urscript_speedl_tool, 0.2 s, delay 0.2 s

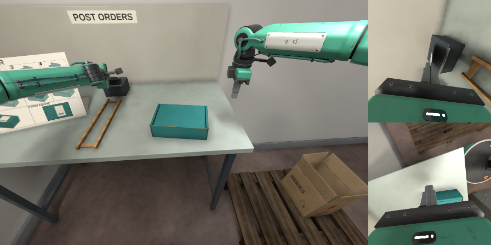R 209 315 533, 0 100 0, -7 0 -100, 0. L -403 332 742, -20 44 88, 5 90 -44, 0. Base. Head 1 41. Camera 466, 0 66 75, 100 0 0

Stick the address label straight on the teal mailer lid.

speedl(in_tool([0.002, 0.004, -0.001, 0.00, 0.00, 0.00]), a=5) # right
rq_move(255) # right
speedl(in_tool([0.193, -0.018, -0.181, -0.34, 0.08, 0.11]), a=5) # left
rq_move(255) # left
set_base([0.000, 0.000, 0.00])
set_head([0.00, 0.00])
